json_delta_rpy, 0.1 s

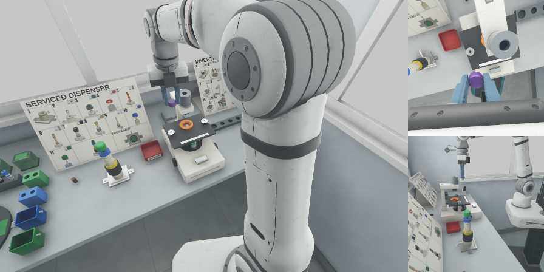R 523 189 1164, 3 1 -100, 16 -99 -1, 26. Base. Camera 4 141 1525, 69 -8 -72, -11 -99 0

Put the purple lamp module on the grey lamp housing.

{"arm": {"position": {"x": 15.7, "y": -11.3, "z": 14.7}, "rotation": {"roll": 0.0, "pitch": -0.3, "yaw": 0.4}, "grip": 0.01}}
